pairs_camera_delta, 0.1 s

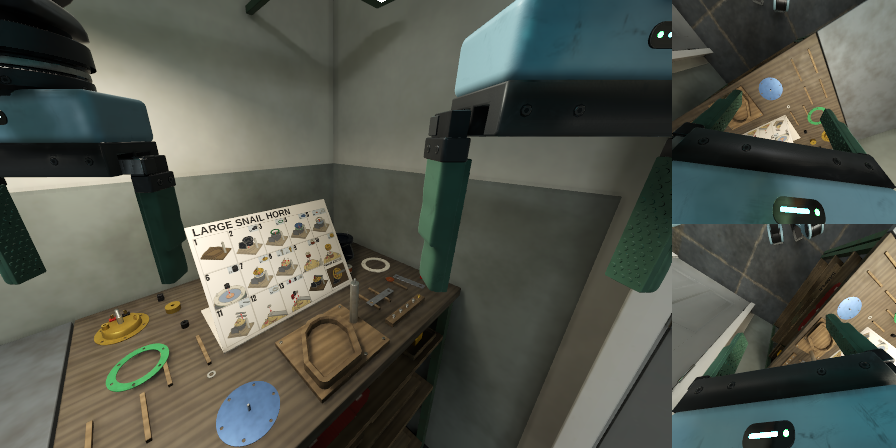R 120 25 143, 0 94 34, -100 0 0, 110. L -191 33 191, 0 94 34, -100 0 0, 110. Base. Camera 465, 0 -94 -34

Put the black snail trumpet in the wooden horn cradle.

R: position x=+1 y=+0 z=+1 rotation rx=-0.1 ry=+0.0 rz=+0.1 | L: position x=+1 y=+0 z=+1 rotation rx=-0.1 ry=+0.0 rz=+0.1 | base forward=+12 left=-20 turn_left=+2.8
